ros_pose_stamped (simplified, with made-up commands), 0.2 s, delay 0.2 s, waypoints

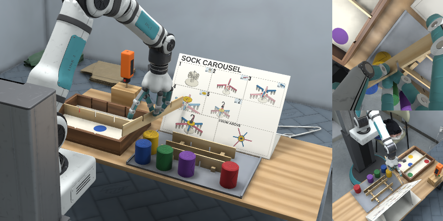R 583 -110 476, 1 5 -100, -32 -95 -5, 3, tips 0 -8 146, 89 -29 145, 7 8 148, -6 8 148, -89 -29 145. Camera -841 -644 1257, 84 29 -46, 35 -93 6
pose: {position: {x: 0.5825, y: -0.1097, z: 0.4762}, orientation: {x: -0.986, y: 0.164, z: -0.001, w: 0.025}}
gripper: {position: 0.0027}
thumb: {thumb_x: 0.0000, thumb_y: -0.0081, thumb_z: 0.1461}
index: {index_x: 0.0893, index_y: -0.0290, index_z: 0.1450}
middle: {middle_x: 0.0065, middle_y: 0.0077, middle_z: 0.1475}
ring: {ring_x: -0.0059, ring_y: 0.0078, ring_z: 0.1477}
little: {little_x: -0.0895, little_y: -0.0287, little_z: 0.1452}

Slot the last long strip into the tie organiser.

pose: {position: {x: 0.5785, y: -0.0520, z: 0.4758}, orientation: {x: -0.998, y: -0.052, z: 0.006, w: -0.044}}
gripper: {position: 0.0000}
thumb: {thumb_x: 0.0000, thumb_y: -0.0017, thumb_z: 0.1428}
index: {index_x: 0.0892, index_y: -0.0289, index_z: 0.1451}
middle: {middle_x: 0.0014, middle_y: 0.0018, middle_z: 0.1435}
ring: {ring_x: -0.0008, ring_y: 0.0014, ring_z: 0.1429}
little: {little_x: -0.0894, little_y: -0.0286, little_z: 0.1453}
